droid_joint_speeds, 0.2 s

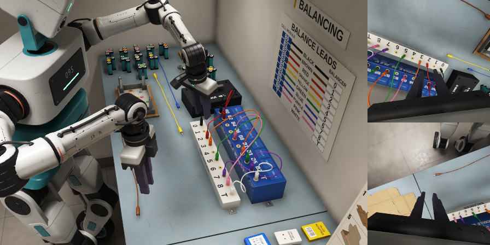R joints 112 48 -101 106 101 -89 57, 460 -220 192, 9 0 -100, 0 100 0, 24. L joints 109 26 -107 85 97 -89 116, 535 173 166, 10 19 -98, -86 51 1, 32. Torso joints 355. Base. Camera 730 -879 982, -19 75 -63, 97 25 0

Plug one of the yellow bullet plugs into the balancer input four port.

[0.00, 0.00, 0.00, 0.00, 0.00, 0.00, 0.00, 0.81, -0.22, 0.61, 0.21, 0.09, 0.44, 0.17, 0.61, 0.72, 0.001, 0.000, 0.000, 0.00]
